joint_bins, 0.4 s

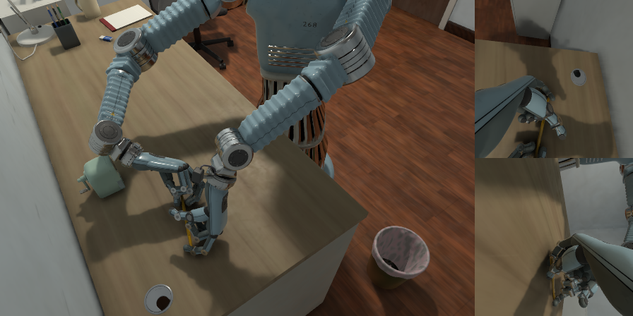R joints 50 61 -43 67 -52 70 38, 591 -224 773, 64 21 -74, -43 89 -12, 12, tips 17 74 127, 25 103 128, 7 102 127, -9 63 71, -20 61 62. L joints 103 13 -109 52 -79 32 -39, 687 -189 800, 8 -92 -37, -49 -36 79, 46, tips 16 -40 127, 16 -137 127, 7 -69 82, -9 -63 72, -20 -61 63. Torso joints 294. Camera 1003 56 1487, -62 -18 -77, -21 98 -6

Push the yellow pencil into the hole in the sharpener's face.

128 128 128 128 128 128 128 0 128 133 128 128 123 128 128 122 128 128 128 128 128 128 128 128 128 128 128 128 128 128 113 128 128 128 128 128 128 128 128 128 128 128 128 128 128 128 128
